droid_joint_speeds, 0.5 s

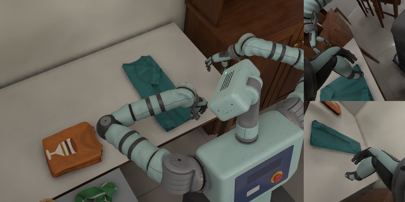R joints 50 79 -25 121 104 -70 22, 507 -224 139, 7 5 -100, 67 74 8, 37, tips 12 15 104, 18 64 105, 3 65 105. L joints 87 41 -59 130 100 -89 52, 356 -27 128, -1 10 -99, -19 98 10, 37, tips 12 -15 105, 18 -64 105, 4 -64 105. Torso joints 146. Base. Camera -267 551 1331, 51 -30 -80, -50 -87 1

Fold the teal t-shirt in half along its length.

[0.24, -0.17, -0.31, 0.32, -0.43, -0.26, 0.88, 0.52, 0.002, -0.002, 0.000, 0.000, 0.000, 0.000, 0.000, 0.002, 0.000, -0.26, 0.36, 0.11, 0.30, -0.33, 0.06, 0.42, 0.51, 0.002, 0.003, 0.000, 0.000, -0.003, 0.000, 0.000, 0.000, 0.000, 0.002, 0.000, 0.000, 0.000]
